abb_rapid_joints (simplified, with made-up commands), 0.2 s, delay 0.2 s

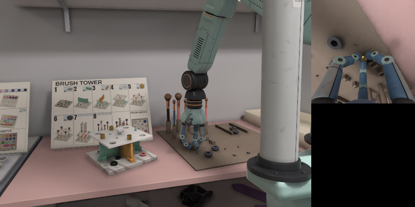R joints -18 44 108 -3 24 -7, 443 148 26, -1 0 -100, 89 45 0, 10, tips 0 -12 146, 13 8 146, -11 6 147. Torso joints 313. Base. Camera -365 461 369, 96 -20 -20, -21 -98 -2
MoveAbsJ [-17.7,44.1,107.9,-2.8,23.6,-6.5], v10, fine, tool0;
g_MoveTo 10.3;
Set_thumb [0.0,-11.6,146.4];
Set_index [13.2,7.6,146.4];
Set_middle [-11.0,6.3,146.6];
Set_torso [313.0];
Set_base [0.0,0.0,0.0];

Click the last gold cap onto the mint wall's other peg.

MoveAbsJ [-21.6,39.8,105.4,-2.8,30.5,-5.9], v300, fine, tool0;
g_MoveTo 0.0;
Set_thumb [0.0,-1.4,141.1];
Set_index [-1.2,-0.1,138.1];
Set_middle [1.9,-1.0,139.1];
Set_base [0.0,-0.1,0.0];
